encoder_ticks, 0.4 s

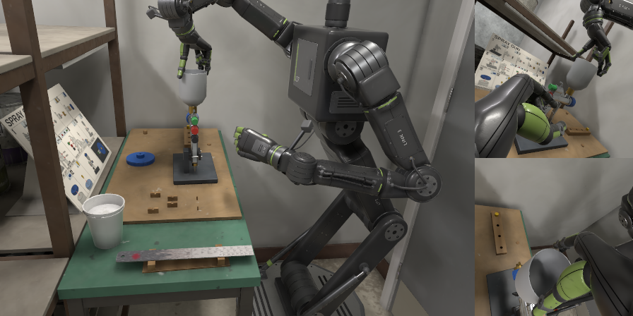R joints 125 12 -120 83 -48 113 11, 420 -127 335, 3 -2 -100, -68 -73 0, 96, tips 16 -13 122, 23 105 125, 6 106 125, -10 41 66, -21 39 59. L joints -34 16 0 134 104 -41 -19, 278 63 197, 7 -98 -16, -92 0 -39, 14, tips 16 -26 124, 15 -67 125, 7 -44 73, -10 -40 66, -22 -39 60. Torso joints 456. Base. Camera 477 998 534, -17 -90 -40, -98 17 4
3468,2189,687,2991,1504,3338,2174,96,16,-13,122,23,105,125,6,106,125,-10,41,66,-21,39,59,1658,2236,2051,3571,3228,1584,1835,14,16,-26,124,15,-67,125,7,-44,73,-10,-40,66,-22,-39,60,456,0,0,2048

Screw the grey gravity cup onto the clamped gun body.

3561,2213,688,3214,1270,3221,1752,96,16,-13,122,23,106,124,6,107,125,-10,41,66,-21,38,59,1658,2236,2051,3573,3226,1585,1837,14,15,-26,124,15,-67,125,7,-44,73,-10,-40,66,-21,-39,60,455,0,0,2048
